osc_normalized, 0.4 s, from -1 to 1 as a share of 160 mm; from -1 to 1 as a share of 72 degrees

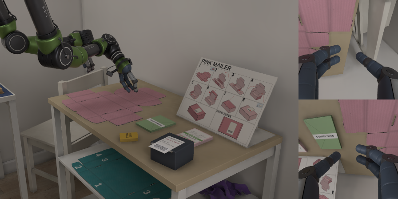R 574 -160 944, 29 -23 -93, 13 97 -20, 29, tips 0 -24 145, 12 23 146, -12 23 146. L 603 281 946, 32 25 -91, -2 97 26, 29, tips 0 24 145, 12 -23 146, -12 -23 146. Base. Camera -410 -1415 1481, 61 71 -35, 76 -65 0

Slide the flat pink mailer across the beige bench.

[0.001, -0.001, -0.055, 0.000, 0.000, 0.000, 0.53, 0.000, 0.000, 0.000, 0.000, 0.000, 0.000, 0.000, 0.000, 0.000, -0.001, 0.000, -0.054, 0.000, 0.000, 0.000, 0.53, 0.000, 0.000, 0.000, 0.000, 0.000, 0.000, 0.000, 0.000, 0.000, 0.000, 0.000, 0.000]
